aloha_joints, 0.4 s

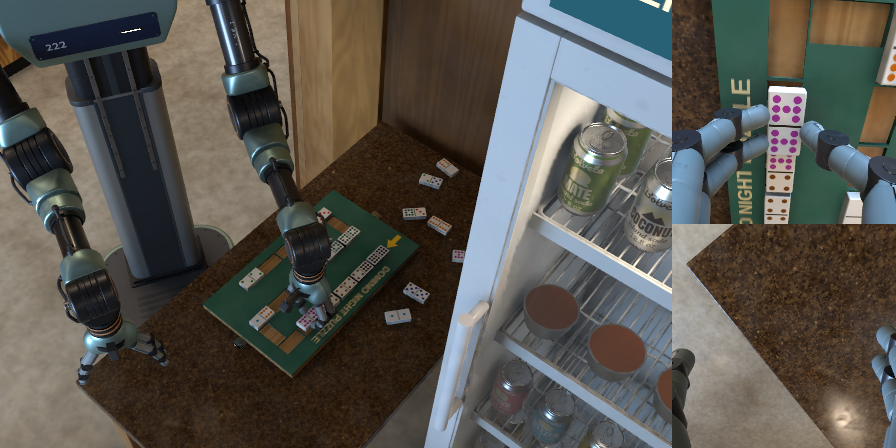R joints 33 -15 57 -12 -91 -82, 580 -108 110, 0 0 -100, 0 100 0, 126, tips 0 -75 146, 12 74 147, -12 74 147. L joints 25 3 61 3 -86 29, 545 265 46, -1 0 -100, -86 -51 1, 21, tips 0 20 145, 12 -18 146, -12 -18 146. Torso joints 823. Base. Camera 1368 40 1398, -59 20 -78, 32 95 0
[0.436, 0.053, 1.060, 0.046, -1.502, 0.513, 0.17, 0.000, 0.020, 0.145, 0.012, -0.018, 0.146, -0.012, -0.018, 0.146, 0.579, -0.254, 0.998, -0.212, -1.590, -1.434, 1.00, 0.000, -0.075, 0.146, 0.012, 0.074, 0.147, -0.012, 0.074, 0.147, 0.823, 0.000, 0.000, 0.000]

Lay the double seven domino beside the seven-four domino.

[0.446, 0.052, 1.007, 0.043, -1.459, 0.515, 0.20, 0.000, 0.022, 0.145, 0.012, -0.020, 0.146, -0.012, -0.021, 0.146, 0.578, -0.253, 0.998, -0.212, -1.590, -1.434, 1.00, 0.000, -0.075, 0.146, 0.012, 0.074, 0.147, -0.012, 0.074, 0.147, 0.823, 0.000, 0.000, 0.000]
